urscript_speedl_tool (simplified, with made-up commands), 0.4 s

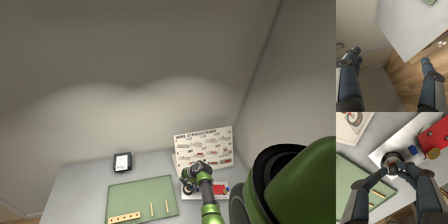R 124 968 463, 3 100 -4, 87 -5 -49, 20, tips 0 -18 146, 12 19 147, -12 19 147. L -427 734 91, -48 67 56, 44 74 -51, 126, tips 0 75 145, 12 -74 147, -12 -74 147. Base. Camera 1838, 0 63 77, 100 0 0

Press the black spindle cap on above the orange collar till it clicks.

right: speedl(in_tool([-0.032, 0.026, -0.070, 0.04, 0.03, 0.00]), a=5)
right: rq_move(139)
right: set_thumb([0.000, -0.054, 0.000])
right: set_index([0.000, 0.048, 0.000])
right: set_middle([0.000, 0.046, -0.002])
left: speedl(in_tool([0.000, 0.000, 0.000, 0.00, 0.00, 0.00]), a=5)
left: rq_move(0)
left: set_thumb([0.000, 0.000, 0.000])
left: set_index([0.000, 0.000, 0.000])
left: set_middle([0.000, 0.000, 0.000])
set_base([0.000, 0.000, 0.000])
